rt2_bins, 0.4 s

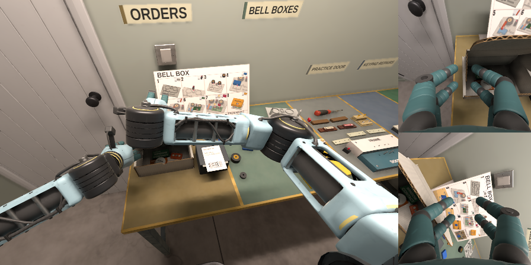R 549 48 1145, 87 -1 -49, 47 -27 84, 38, tips 18 -27 131, 19 28 131, -19 27 131, -19 -26 131. L 506 171 1027, 81 -1 -59, -2 -100 -2, 23, tips 19 20 131, 19 -19 131, -19 -20 131, -19 20 131. Base. Head -10 46. Camera 133 -12 1453, 69 -12 -72, -17 -99 0

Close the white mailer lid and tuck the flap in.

0 125 131 126 92 126 150 167 128 128 128 128 128 128 128 128 128 128 128 128 142 171 124 132 156 88 220 128 125 128 128 131 128 128 134 127 128 124 128 128 128 128 128 128
